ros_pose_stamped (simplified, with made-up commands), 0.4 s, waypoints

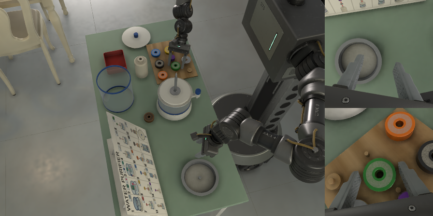R 428 -219 745, 32 56 -77, 87 -50 0, 64. L 497 348 942, 32 -13 -94, -38 -92 0, 50. Camera 750 748 2077, -12 -47 -87, -97 25 0
right_pose: {position: {x: 0.4275, y: -0.2194, z: 0.7451}, orientation: {x: -0.814, y: -0.469, z: -0.296, w: 0.171}}
right_gripper: {position: 0.0640}
left_pose: {position: {x: 0.4971, y: 0.3477, z: 0.9417}, orientation: {x: 0.965, y: -0.191, z: 0.174, w: 0.033}}
left_gripper: {position: 0.0505}

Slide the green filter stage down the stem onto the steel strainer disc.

right_pose: {position: {x: 0.4276, y: -0.2194, z: 0.7460}, orientation: {x: -0.814, y: -0.469, z: -0.296, w: 0.171}}
right_gripper: {position: 0.0390}
left_pose: {position: {x: 0.4970, y: 0.3477, z: 0.9417}, orientation: {x: 0.965, y: -0.191, z: 0.174, w: 0.033}}
